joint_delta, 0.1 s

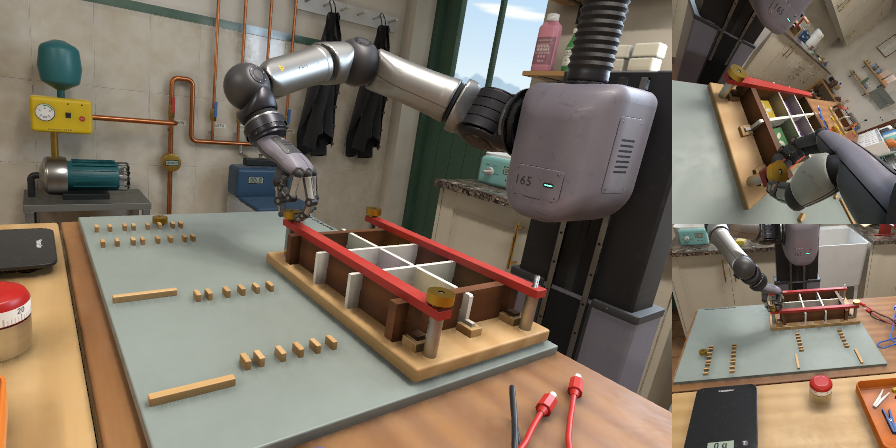R joints 118 47 48 83 150 76 82, 475 -165 97, -1 0 -100, -41 91 0, 18, tips 8 25 103, 20 54 105, 5 56 105, -8 36 47. Torso joints 756. Base. Camera 796 428 261, -54 -80 -25, -84 53 12

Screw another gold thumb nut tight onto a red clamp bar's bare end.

R501501500501500497501485t510523491i498492497m500488495r500500500 B500500500
